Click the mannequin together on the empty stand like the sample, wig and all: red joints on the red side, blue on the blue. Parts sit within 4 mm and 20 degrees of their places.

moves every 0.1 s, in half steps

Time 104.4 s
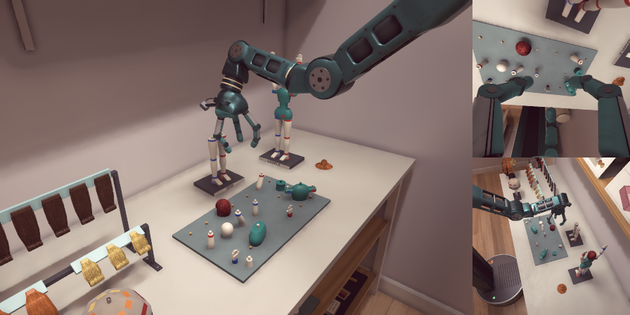C525 R502595468521598499582483555066t500458652i536521652m464521652e552539434

R526544440490462492500
R526544442492462494500
R524544442492462496500
R524544440492462496500
R524546438492460496500
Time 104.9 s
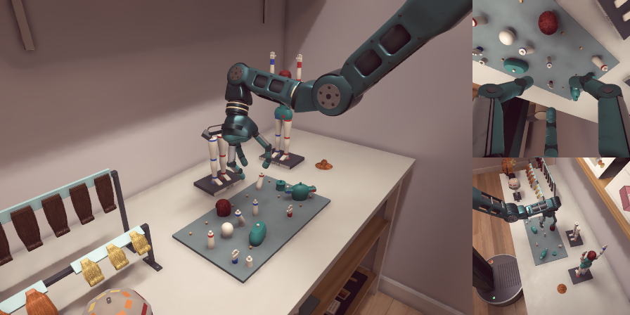C525 R508605454525597500560484579066t500458652i536521652m464521652e555546426

R524548438492458498500
R520548438490458500500
R518548438490456502500
R516550440490454506500
R512550442490454508500
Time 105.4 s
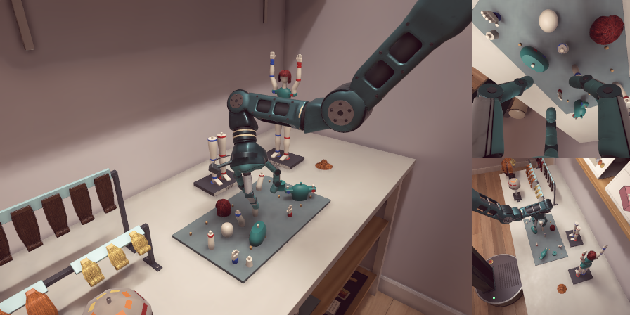C525 R513620437522597503520493598066t500458652i536521652m464521652e558552417

R508546446490458508500
R502540454490462510500
R500532464492468510500
R500524472494474508500
R502514484496486504500
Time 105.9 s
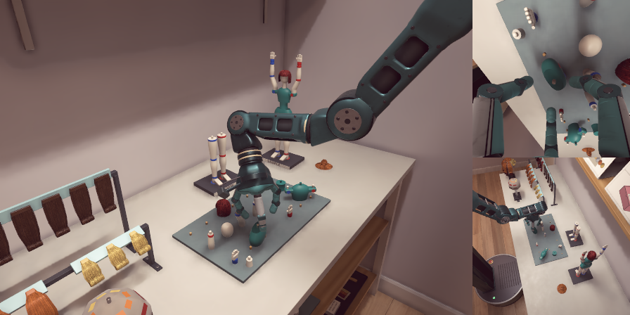C525 R513628426514599502490500600066t500458652i536521652m464521652e559555412

hold
hold
R500498500500500500500
hold
R500500500
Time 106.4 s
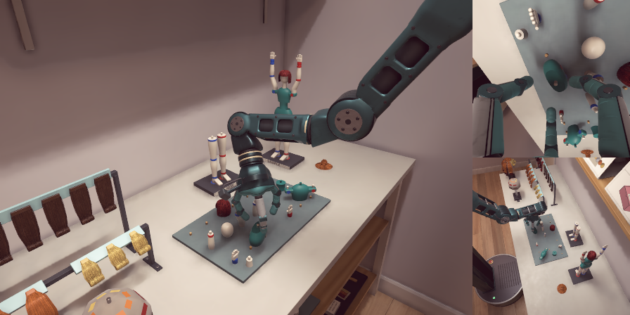C525 R513629426514599501490500599066t500458652i536521652m464521652e559555412

R498502500
R496510500
R496520500
R498532500
R498540500
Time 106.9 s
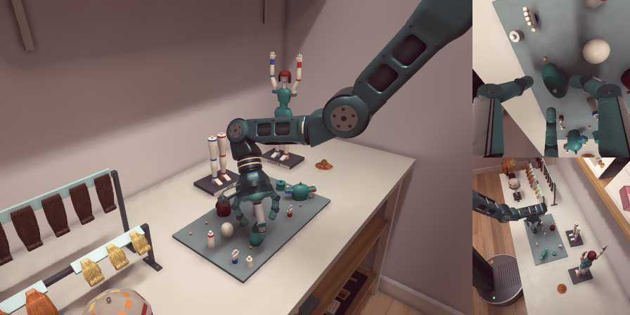C525 R513634426514599501490500600066t500458652i536521652m464521652e557553413

R498534500
R500524500
R500518500
R500516500
hold
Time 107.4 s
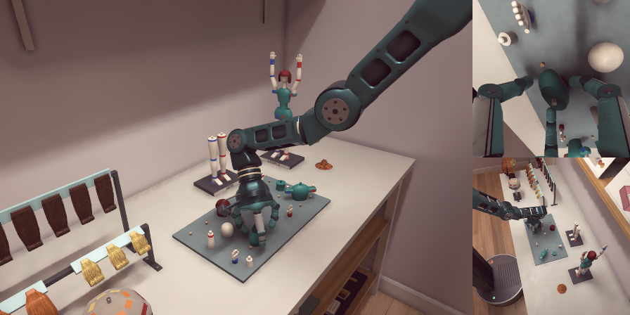C525 R513640426514599501490500600066t500458652i536521652m464521652e553550415

R500502502
hold
hold
Rt500503500i498499500m502499500
Rt500508500i493496500m507496500
Rt500512500i490494500m510494500
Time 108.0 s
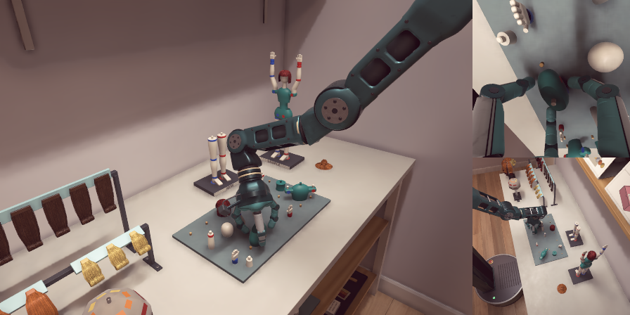C525 R513640426514599501490500600058t500464653i532519652m467519652e553550415

Rt500510500i491495500m510494500
Rt500505500i496498500m504498500
Rt500503500i500500501m503498500
Rt500506498i492495497m507496498
Rt500512495i484491493m515492494
R500498500t500514494i480489491m517490492
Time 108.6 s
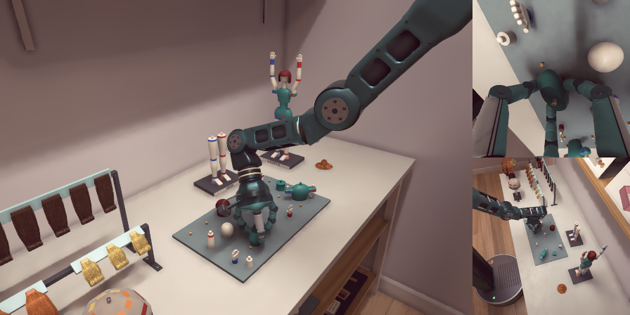C525 R513640426514599501490500600041t500472652i526515652m475514652e553550415

R498484500t500511496i483490493m514492494
R498466500i484491493m512493495
R490448502502498500500m512494495
R480436506506496498500m511494495
R454428520512492498500t500509497
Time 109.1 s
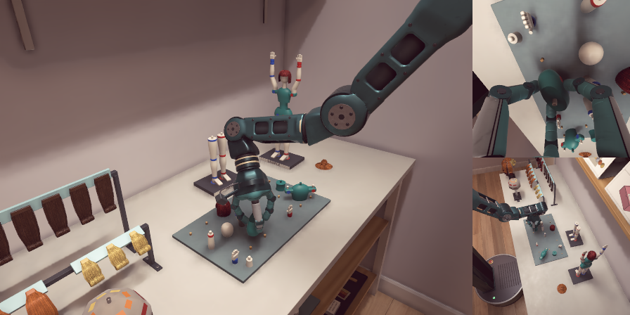C525 R511630427514599503489498599040t500473651i526515652m476514651e556553413

R436430536518484498500m511494496
R430442550520470502500
R442462554516456506500
R456472554512448508500i485491494m511495496
R466476552508444506500t500508497m511495496
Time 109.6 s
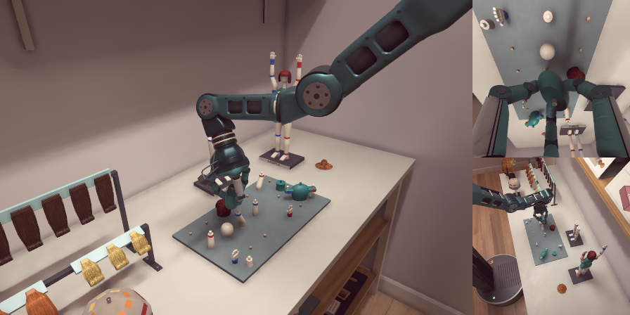C525 R496617440507598521460484590040t500473652i526515652m476514651e543542416

R472476552506440504500m511495496
R476476552502438502500m511496496
R480474550500438500500m511496496
R482470550500438500500m511496496
R486466548500436498500m511496496
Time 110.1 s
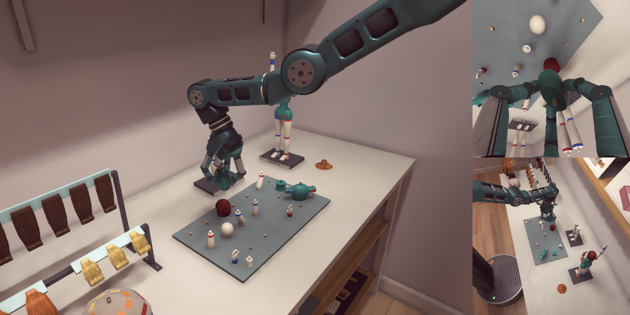C525 R489610453493597523419481556040t500473652i526515652m476514651e536532421

R490460546498436496500m511496496
R490456544498438494500m511496496
R490456544498438494500m511496496
R492454544496438492500m511496496
R492452546496438492500m511496496
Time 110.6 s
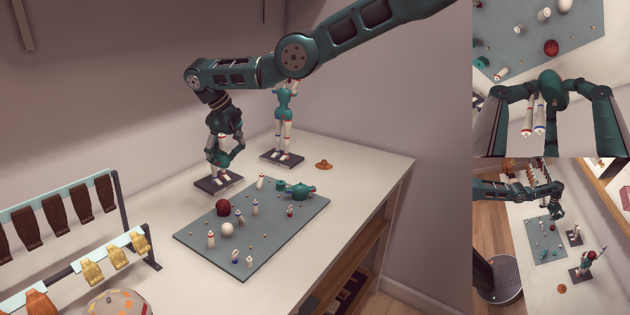C525 R487599465487598514401486504040t500473652i526515652m476514651e533525426

R492450546496436494500m511496496
R494450544496436494500m512497496
R494448544496436494500m512497496
R494450542494438494500m512497496
R494452540494442494500m512497496
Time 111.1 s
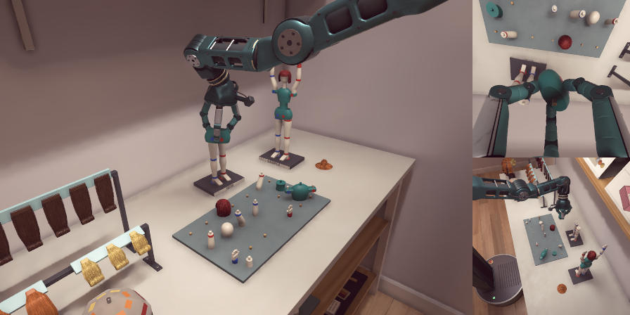C525 R485586477488599502414490450040t500473652i526515652m476514651e532519432

R494456536496446496500i485491493m512497496
R496462532498452496500i485491493m512497496
R498470524498462498500i485491493m512497496
R498482514498478498500i485490493m512497496
R500494506500492500500i484490493m512497496
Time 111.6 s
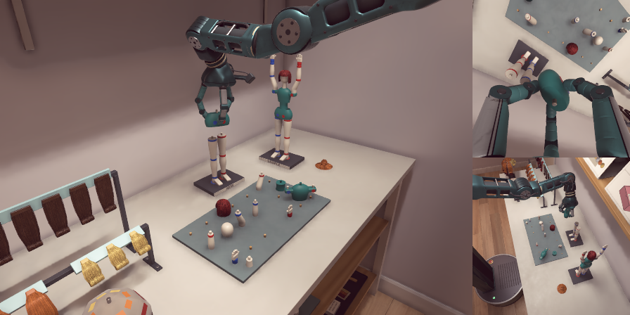C525 R485578484492600495438491422040t500473652i526515652m476514651e533515436

Ri484490493m512497496
Ri485490493m512497496
Rm512497496
R500506498m512497496e498502500
R500516500i484490493m512497496e498514500
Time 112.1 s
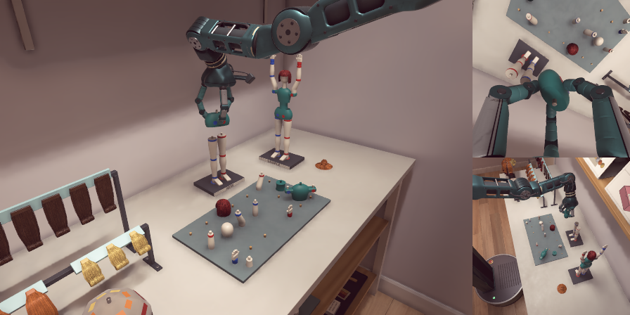C525 R485579484491600495438491422040t500473652i526515652m476514651e533515435

R500530500i484490493m512498496e498528502
R500542500i485490493m512498496e498536502
R498548500m512498496e498534502
R500546500i485490493m512498496e498536502
R500538500i484490493m512498496e500538500
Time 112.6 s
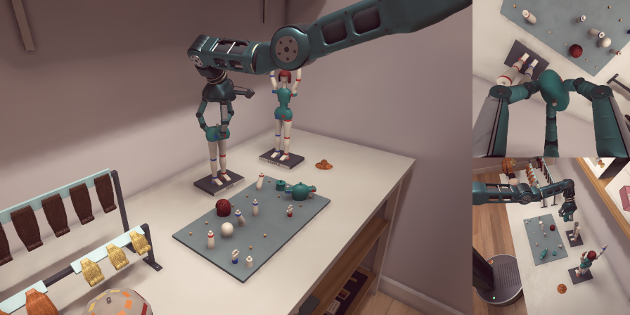C525 R485590484492600495438491422040t500473652i526515652m476514651e532523436

R500536500i484490493m512498496e500540500
R500536500i484490493m512498496e500540500
R500540500i485490493m512498496e500540500
R500538500t501508497i485490493m512498496e500540500
R500540500i485490493m512498496e500540500
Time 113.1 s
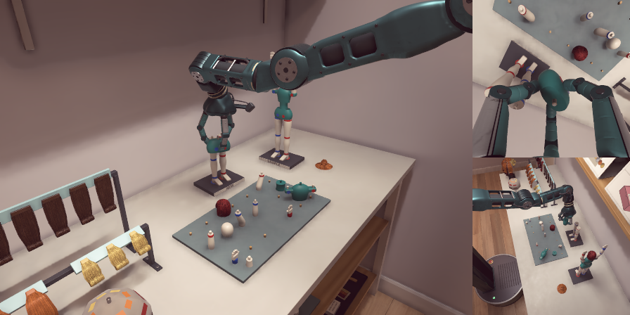C525 R484600484491600495438491422040t500473652i526515652m476514651e533534435

R500540500i484490493m512498496e500540500
R502540500i484490493m512498497e500540500
R500536500i484490493m512498497e500538500
R500536500m512498496e500538500
R500536500i485490493m512498496e500540500
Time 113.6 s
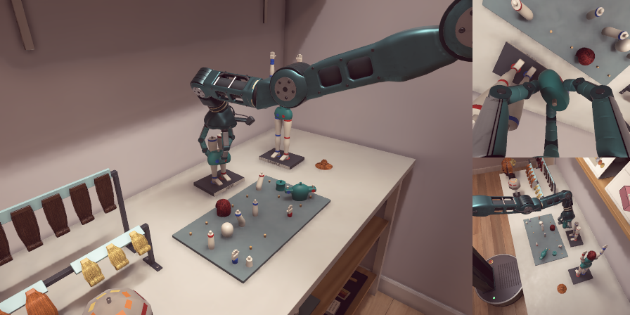C525 R485610484491600495438491422040t500473652i526515652m476514652e533544436

R500536500t501507498i486491494m512499496e500540500
R500536500t501507498i486491494m511499497e500540500
R500530500t501507498i486491494m511499497e500542500
R500516500t501507498i486491494m510499497e500532500
Ri487491494m510500497
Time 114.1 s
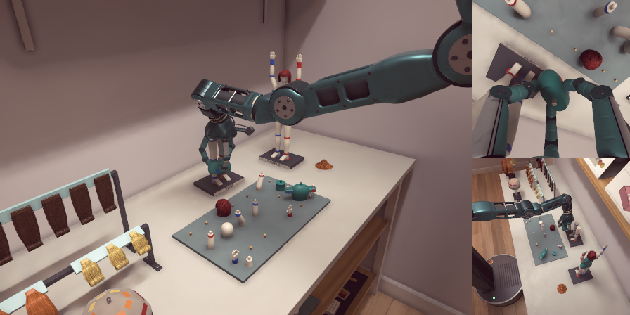C525 R484617484491600495438491422040t500473652i526515652m476514652e533555435

Rt501506498i487492495m510500497
Rt501506498i488492495m509500497
Ri488492495m509501497
Rt501505498i488492495m509501497
R500496502i487491494m509501497
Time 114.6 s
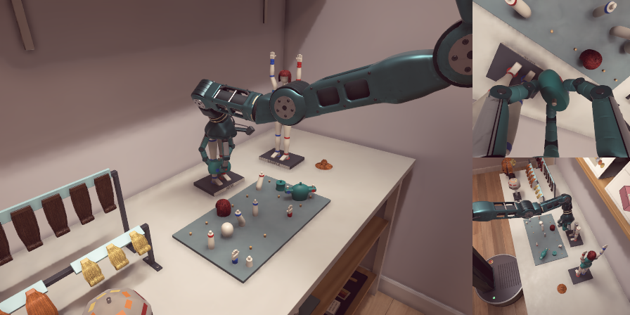C525 R484617484491600495438491422041t500472652i526515652m475514651e533555435

R500484506500498498500t501506498i486491494m510500498
R500470512502496498500t501507497i483489492m511500497
R502460516504496498500t501508497i482489491m513499496
R502452518504494500500t501508497i484489492m512499496
R500446518502492500500t501508497i484489492m513499496
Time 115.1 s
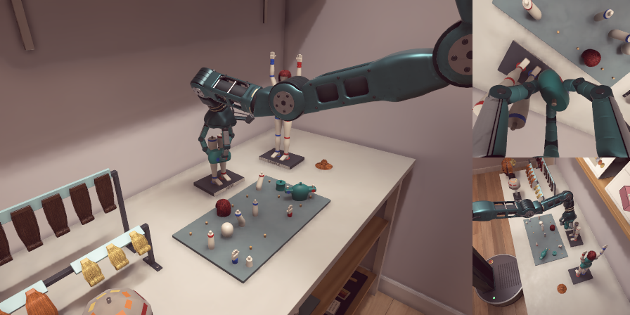C525 R485608488493600497441493419040t500473652i526515652m476514651e532552437

R500444520502490498500t501509497i484489492m514499496
R500444522502490498500t501509497i483489492m514499496
R500446524502488500500t501509497i483489492m514499496
R498450526504486502500t501509497i484490493m514499496
R494456530506484504500t501509497i484490493m513499496
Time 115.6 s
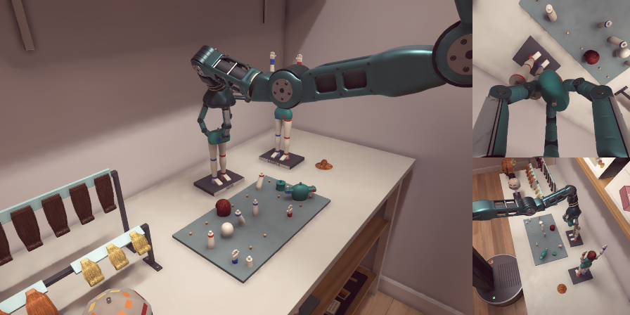C525 R484594494493600499451495413040t500473652i526515652m476514651e532546440

R490462532506482504500t501508497i485490493m513499496
R490466534506480504500t501508497i485490493m513499496
R490470534508480506500t501508497i485490493m513500496
R490476532508480506500t501508497i484489492m513500496
R492484530506482506500t501508497i484489492m513500496
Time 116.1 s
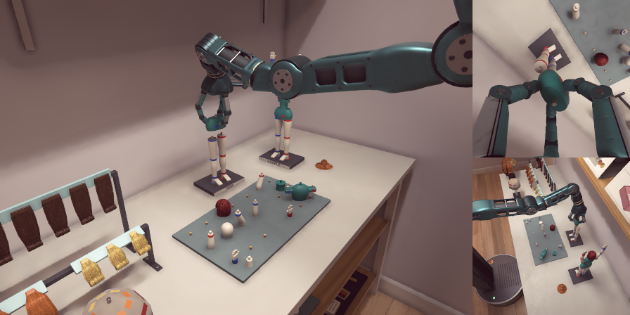C525 R482587503489599503467499406040t500473652i526515652m476514651e533541443

R494494526504484504500t501508497i484489492m513500496
R496508518502488504500t501508497i484489492m513500496
R496520510502494502500t501508497i484489492m513500496
R498528504t501508497i484489492m513500496
R500526500t501508497i484489492m513500496
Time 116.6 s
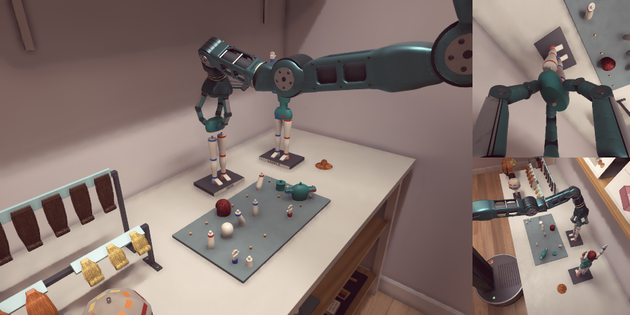C525 R481591506487599504474500404040t500473652i526515652m476514651e534541444

R500514500t501508497i484489492m513500496
R500504500t501508497i484489492m513500496
Rt501508497i484489492m513500496
Rt501508497i484489492m513500496
R502500500t501508497i484489492m513500496
R504504502500498498500t501508497i484489492m513500496
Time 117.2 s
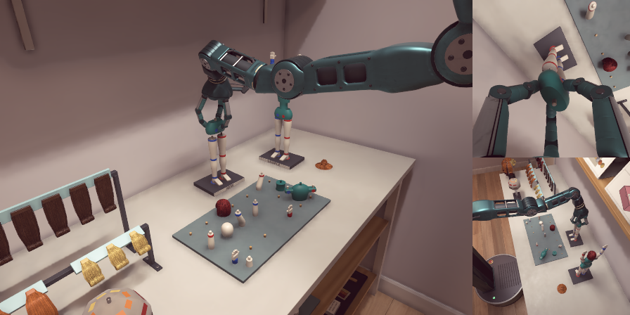C525 R481592506487599504474500404040t500473652i526515652m476514651e534542444

R506506504500498496500t501508497i484489492m513500496
R504504504t501508497i484489492m513500496
R502504502t501508497i484489492m513500496
R500506500t501508497i484489492m513500496
R500508498t501508497i484489492m513500496
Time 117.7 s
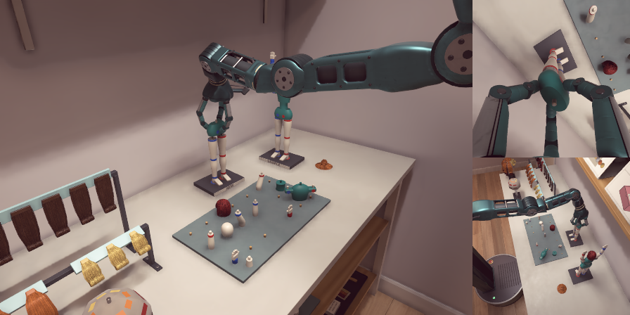C525 R482594507488599504474501403040t500473652i526515652m476514651e534541445

R500508498t501508497i484489492m513500496
R500508500t501508497i484489492m513500496
R500508500t501508497i484489492m513500496
Rt501508497i484489492m513501496
R500502500t501508497i484489492m513501496
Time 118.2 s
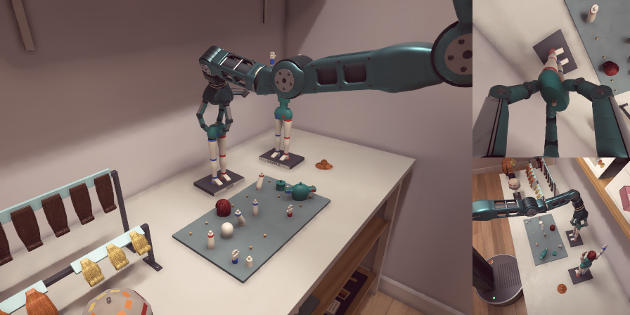C525 R482596507488599504474501403040t500473652i526515652m476514651e534542445

Rt501508497i484489492m513501496
Rt501508497i484489492m513500496
Rt501508497i483489492m513500496
R500504500t501508497i483489492m513500496
R500512500t501508497i484489492m513500496
R500520500t501508497i484489492m513501496
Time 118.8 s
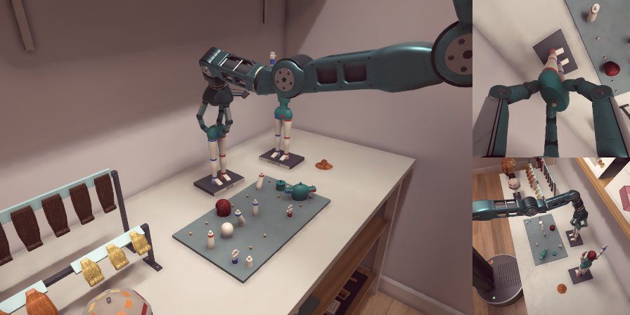C525 R482597507488599504474501403040t500473651i526515651m476514651e534541445

R502522500498500502500t501508497i484489492m513500496
R502526500t501509497i483488492m515500496
R500524500502500496500t501511496i479486490m518498494
R498522498504500492500t501512496i478486490m519497494
Rt501513495i479486490m519497493
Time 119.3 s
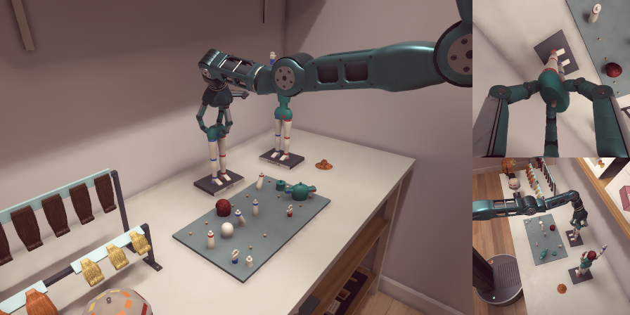C525 R482597507489599506474503403039t500473651i526515651m476514650e533540444

Rt501513496i479486490m519498494
Rt501512495i479486490m519498494
Rt501512495i479486490m519498494
R500516500498500498500t501512495i479486490m518498494
R502502500496500500500t501512496i479486491m518498495
R502494502496500502500t501512495i479486490m519498494
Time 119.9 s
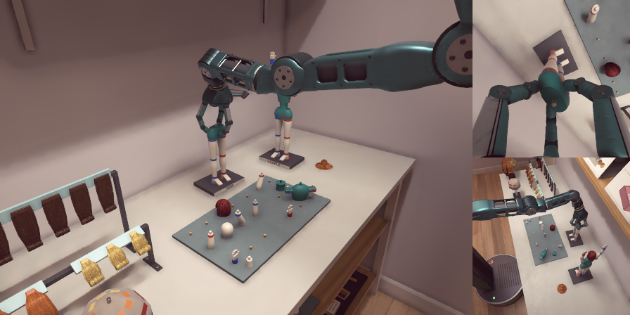C525 R482597507489599504474501403039t500473651i526515651m476514651e533540444

Rt501512495i478486489m519498494
Rt501512496i479486490m518499494
Rt501511496i480487490m517499494
R500496500t501510496i480487491m517500495
Rt501506498i489493496m509499498
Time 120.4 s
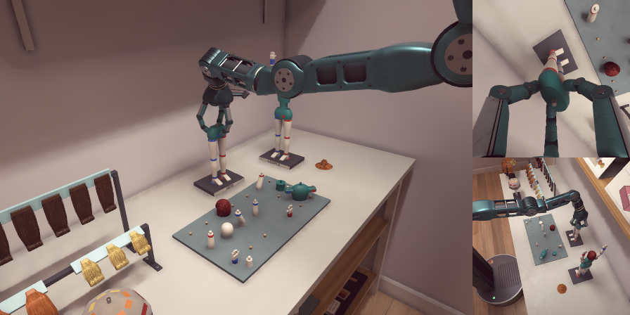C525 R482597507489599504474501403039t500473651i526515651m476514651e534541445

Rt500501500i499499500m501500500
Rt500499500i501500500m499500500
Rt500499500i501500500m499501500
Rt500498499i501500499m498501499
Rt500497499i501501499
R500500500498500500500t500490500i507504500m493504500
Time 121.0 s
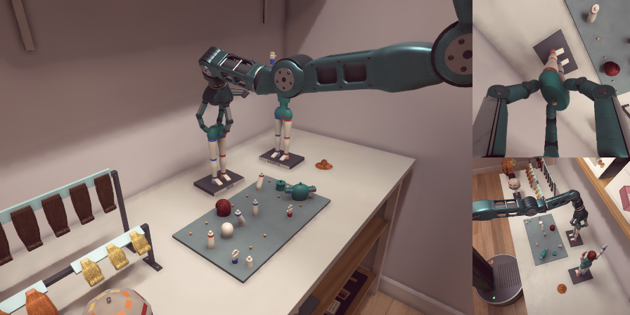C525 R482596507488599504474501403045t500471651i528516651m474515651e534541445

Rt500490501i508504501m492505501
Rt500492501i505503501
Rm496502501
Rm498501501
hold
Rt500499500
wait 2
R500496500
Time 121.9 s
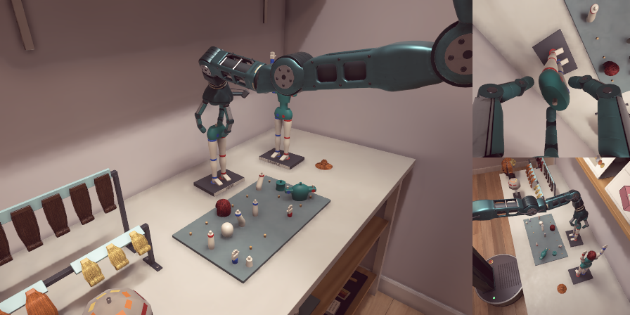C525 R482596507488599503474500403064t500460652i535520652m465520652e534540445

R500484500e502492498
R500466500e502480498
R500458498e502470498
R502458498e500466498
R500468500e502464498
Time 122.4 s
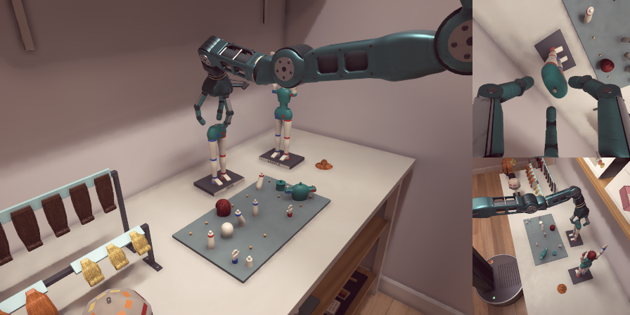C525 R482588507488599503474500403064t500459652i535520652m465520652e534534445

R500484500e502472500
Re504486500
hold
hold
hold
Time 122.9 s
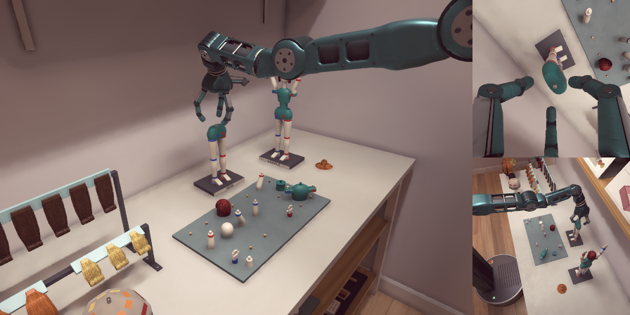C525 R482586507488599503474500403064t500459652i535520652m465520652e534531445

R516492496496506498500
R532484488492510494500
R548486482488516492500
R558492478486520492500
R570506474486524490500
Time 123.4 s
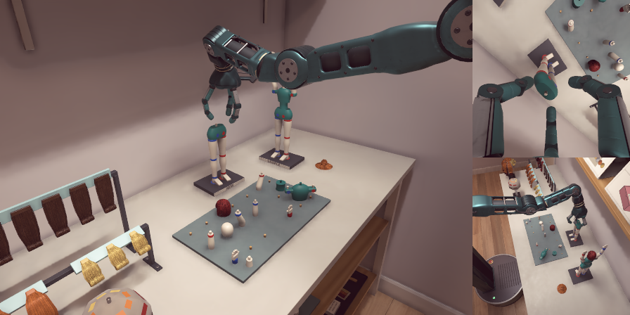C525 R491584503493600497464494407064t500459652i535520652m465520652e537537445

R576516473488526490500
R576530473490528490500
R574542478492530490500
R570552482498530490500
R566558486502530492500
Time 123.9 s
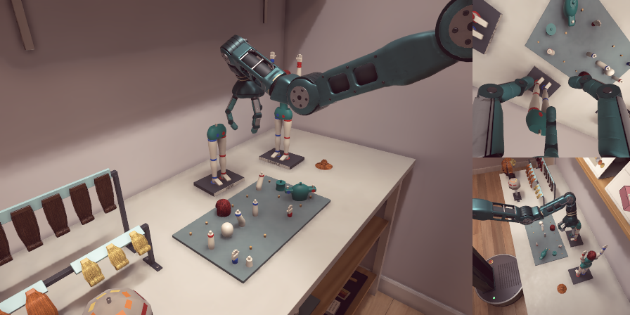C525 R510592497499600491441492420064t500459652i535520652m465520652e545553443

R560564488506532494500
R558568492510532494500
R552570494512530494500
R550572494514532496500
R546570492516532496500
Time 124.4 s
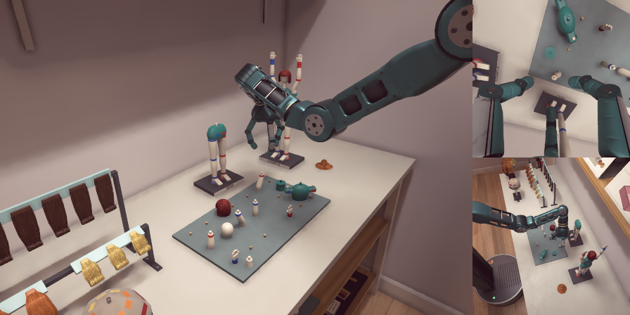C525 R525610494502600500420501440064t500459652i535520652m465520652e553568437

R544568490516534496500
R538564490516532498500
R536562488514532498500
R528550486510530498500
R518540484506526498500
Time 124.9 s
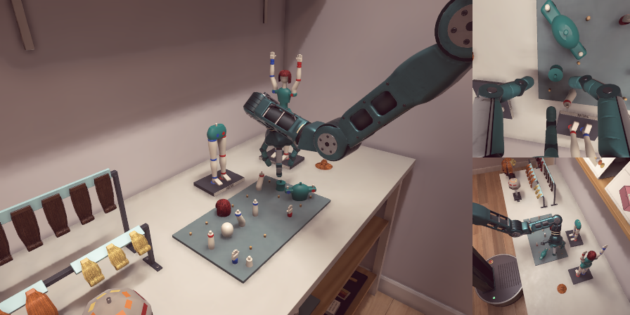C525 R535626492506599512407510466064t500459652i535520652m465520652e559576431

R508534490502514500500
R502532496
R500518500
R500506500
hold
hold
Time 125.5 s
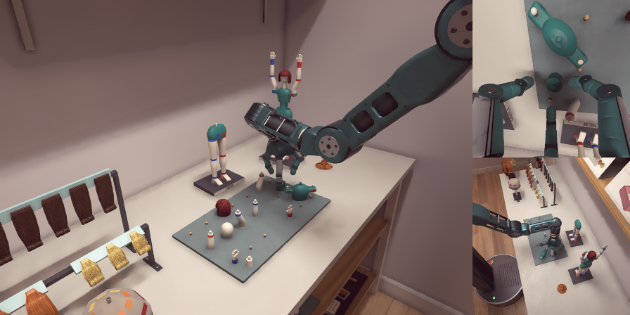C525 R536632490507599512405510472064t500459652i535520652m465520652e560577430

R500510498t500504500i496498500m504497500
R498520498
R498534498t500504500i496498500m504497500
R498542498t500504500i496498500m504498500
R500536498t500504500i496498500m503498500
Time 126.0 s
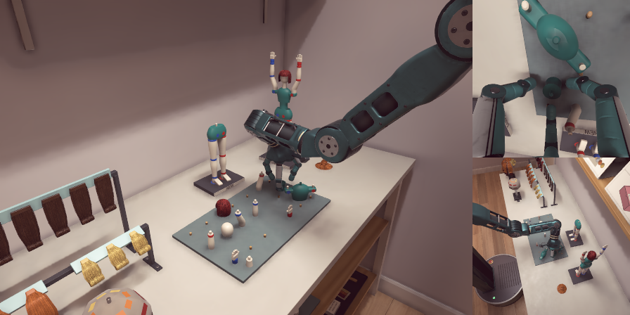C525 R535639490507599512405510472054t500464652i531518652m470517652e560577430

R500522500t500502500m503498500
R500510500t500508498i489494497m512493496
Rt500501500i498499500m502499500
Rt500507498i492495497m508495497
Rt500498502i505503502m494503502
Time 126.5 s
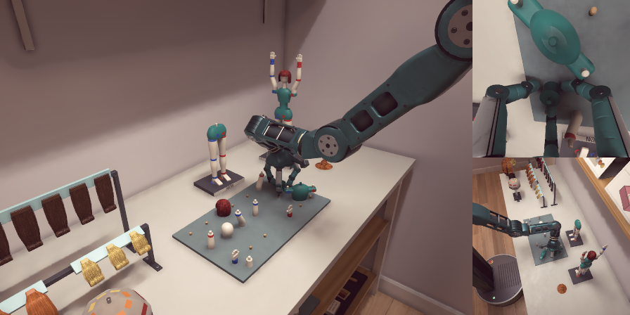C525 R535642490507599512405510472039t500470651i523514651m477513651e560577430

Rt500500501i500500501m500500501
Rt500504501i497498502m503498502
Rt500512500i491495501m509495501
Rt500502499i498499499m502499499
Rt500510496i488493494m512493494
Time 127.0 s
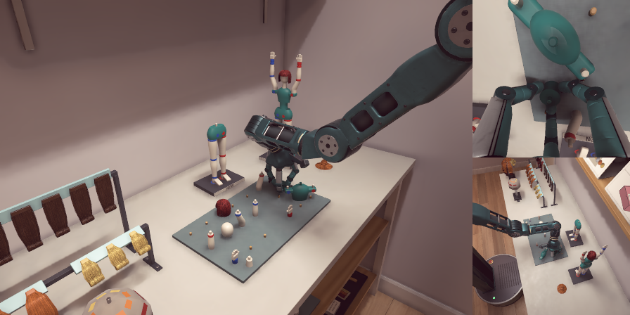C525 R535642490507599512405510472029t500477653i520511653m481511653e560577430

Rt500517492i479488487m521488487
R500498500t500522490i473485484m527485484
R500484500
R500468500
R496454502
